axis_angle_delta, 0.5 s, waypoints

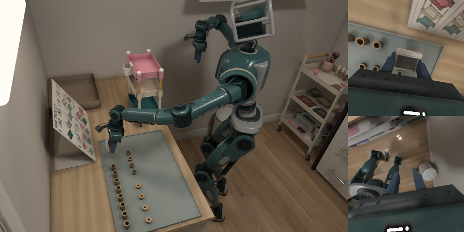R 303 -197 297, 1 0 -100, 48 -88 0, 34. L 589 470 78, 17 10 -98, 56 -83 1, 49. Base. Camera 111 1356 1049, 15 -77 -61, -97 -24 7

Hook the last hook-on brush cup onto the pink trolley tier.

right position: 0.0 0.0 0.0
left position: -0.1 -12.5 15.5; rotation: -0.03 0.99 0.15 0.2; gripper: 3.9
base: 0.0 0.0 0.0
